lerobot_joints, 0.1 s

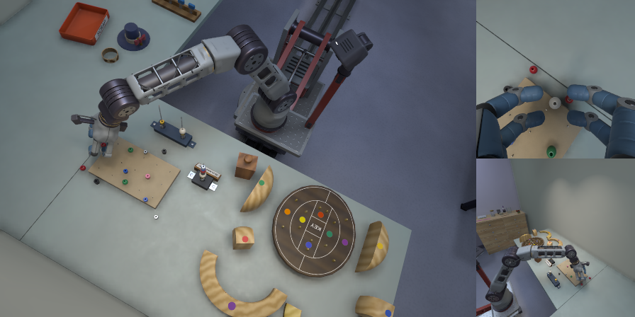R joints 31 27 69 -11 59 115, 880 -402 874, 28 -36 -89, -79 -61 0, 28, tips 18 -22 130, 18 22 131, -18 22 131, -18 -22 131. Torso joints 54. Base. Camera 1119 85 1781, -41 -8 -91, -45 89 12
{"j1.pos": 31.1, "j2.pos": 26.7, "j3.pos": 68.8, "j4.pos": -11.0, "j5.pos": 59.4, "j6.pos": 114.9, "grip.pos": 22, "thumb_x.pos": 18.4, "thumb_y.pos": -22.0, "thumb_z.pos": 130.2, "index_x.pos": 18.4, "index_y.pos": 21.7, "index_z.pos": 130.8, "middle_x.pos": -18.4, "middle_y.pos": 22.0, "middle_z.pos": 130.6, "ring_x.pos": -18.4, "ring_y.pos": -22.2, "ring_z.pos": 130.7, "t1.pos": 53.7, "forward.pos": 0.0, "left.pos": 0.0, "turn_left.pos": 0.0}

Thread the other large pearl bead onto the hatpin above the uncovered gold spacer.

{"j1.pos": 31.2, "j2.pos": 28.8, "j3.pos": 68.2, "j4.pos": -12.0, "j5.pos": 57.6, "j6.pos": 116.9, "grip.pos": 22, "thumb_x.pos": 18.4, "thumb_y.pos": -21.9, "thumb_z.pos": 130.3, "index_x.pos": 18.4, "index_y.pos": 21.6, "index_z.pos": 130.8, "middle_x.pos": -18.4, "middle_y.pos": 22.1, "middle_z.pos": 130.5, "ring_x.pos": -18.4, "ring_y.pos": -22.7, "ring_z.pos": 130.6, "t1.pos": 53.7, "forward.pos": 0.0, "left.pos": 0.0, "turn_left.pos": 0.0}
